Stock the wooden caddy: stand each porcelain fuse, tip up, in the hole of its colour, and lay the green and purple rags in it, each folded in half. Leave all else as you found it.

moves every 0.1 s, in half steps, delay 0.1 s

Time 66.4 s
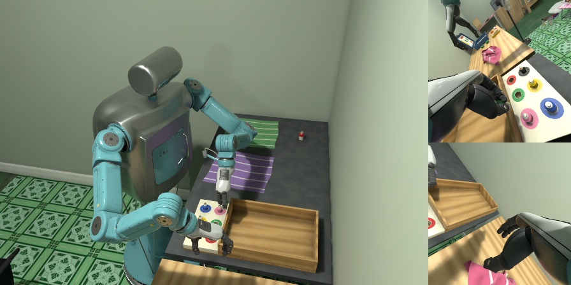C536 R489716414500600500600500506065t515507625i521587625m504587625e411709431 L497741486500600500509500600007t515466624i521449623m504437626e525722573

L465544465498514501500i500502499m501509496
L483538481498508501500t499490497i500502499m501510496
L493522494498504501500t499492498i500501500
Lt498494498i500498501m500509496
hold
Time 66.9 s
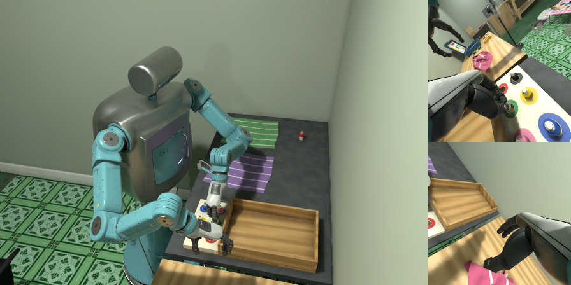C536 R489716414500600500600500506065t515507625i521587625m504587625e411709431 L490749480499600500518500598006t516465624i521451623m504437626e519725567

hold
Lt499495498m501507497
L500502500t499496499i500499500m501506498
L500510500
L501518502
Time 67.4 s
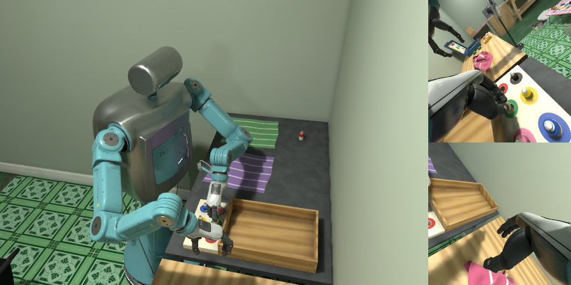C536 R489716414500600500600500506065t515507625i521587625m504587625e411709431 L490750480499600500518501598008t515466624i521449624m504438626e519725567

L501518502
L500514500
L499518498
L500522500
L500522500
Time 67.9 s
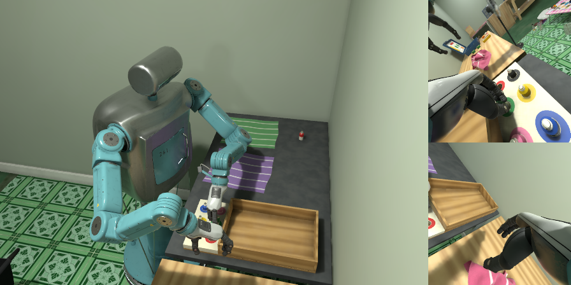C536 R489716414500600500600500506065t515507625i521587625m504587625e411709431 L490754480499600500517500598008t515467624i521448624m504438626e518727568

L500516500501500497500
L501512502t498494498
Lt498493498i500502500m500507497
Lt498492498i500503499m500508497
Lt498491498
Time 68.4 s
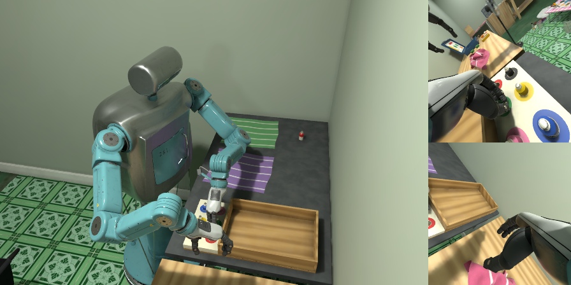C536 R489716414500600500600500506065t515507625i521587625m504587625e411709431 L490757479500600500518500598007t516465624i521448624m504437626e518728569

Lt498490497i499503498m501509496
Lt499495499i500501500m500505498
Lt500501500i500499501m500501500
L503502501t500502500i500498501m500499500
L503500501t500503500i500497501m500499500
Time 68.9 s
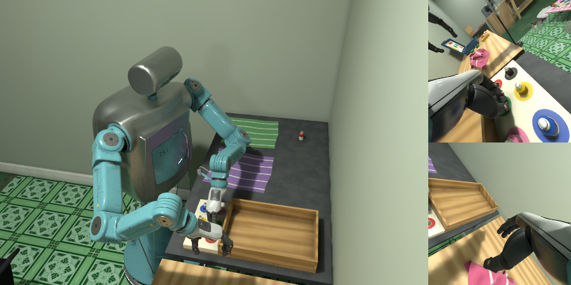C536 R489716414500600500600500506065t515507625i521587625m504587625e411709431 L490757480500600500518500598007t517465624i521450624m504436626e518728569

L503492501t499503500i500496500m500499499
L503476501t500503500i500496500m500498499e511484495
L507450506500494500500t499509500i500484501m500493499
L515426519500486500500t499512500i500479500m500489499
L531428541501478502500i500483501m500493500
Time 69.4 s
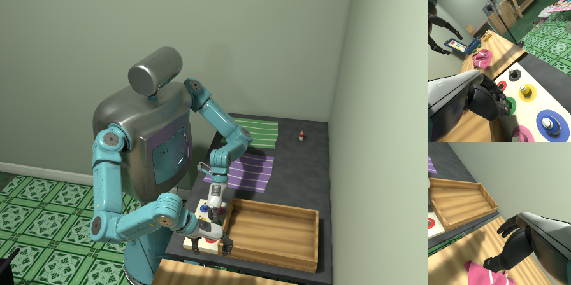C536 R489716414500600500600500506065t515507625i521587625m504587625e411709431 L491750481500600500515500599023t516472624i521438625m504430625e520725568

L552454567501470502500i500492501m500498500
L564480583500468500500i500499501
L567496591500468500500
L569500590502468499500
L570502589502468499500
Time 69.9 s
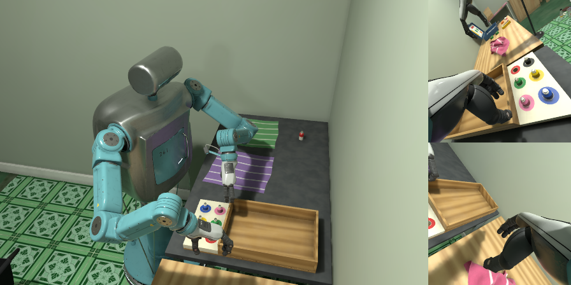C536 R489716414500600500600500506065t515507625i521587625m504587625e411709431 L506741500500600499488501599039t515480624i521427626m504426625e527724583

L571502591503470501500
L569502592501470502500
L569502590500468500500
L568502588502468499500
L569502590502470499500
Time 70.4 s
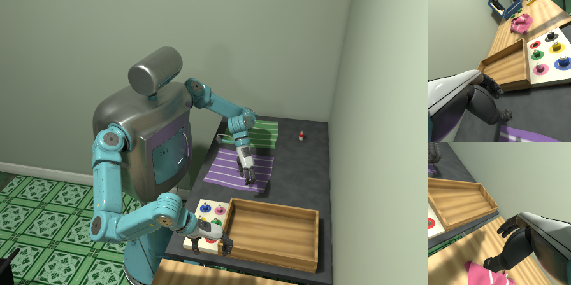C536 R489716414500600500600500506065t515507625i521587625m504587625e411709431 L524741523500600499460501592039t515480624i521427626m504426625e529723609

L569500590502470499500
L569500590500468500500e486456596
L569502590500468500500
L569502590500468500500
L569500590502470499500
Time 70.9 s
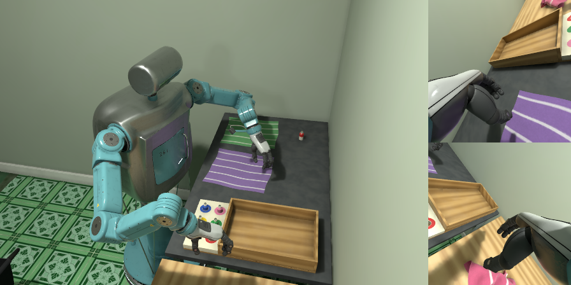C536 R489716414500600500600500506065t515507625i521587625m504587625e411709431 L542741547500600499436500577039t515480624i521427626m504426625e526713635

L569500590503470501500
L570500589500468500500
L570502589500468500500
L569500590500468500500
L569500590500470500500
